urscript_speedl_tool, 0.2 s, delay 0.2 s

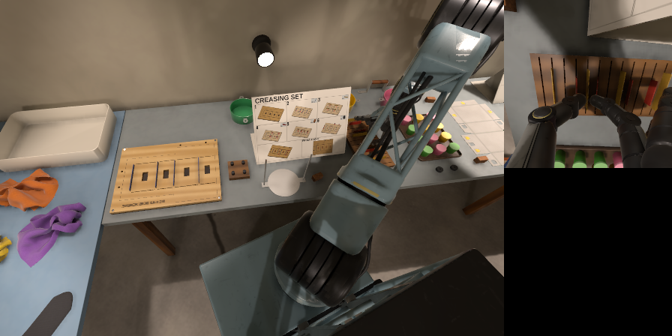R 548 846 722, -1 100 3, -19 -4 98, 5, tips 0 -15 176, 30 125 157, 0 13 178, -30 124 158. Base. Head -25 56. Camera 923, 0 83 55, 100 0 0

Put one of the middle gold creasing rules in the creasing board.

speedl(in_tool([0.001, 0.000, 0.006, 0.00, 0.00, 0.00]), a=5)
rq_move(246)
set_thumb([0.000, 0.000, 0.000])
set_index([0.000, 0.000, 0.000])
set_middle([0.000, 0.000, 0.000])
set_ring([0.000, 0.000, 0.000])
set_base([0.000, 0.000, 0.00])
set_head([0.00, 0.00])
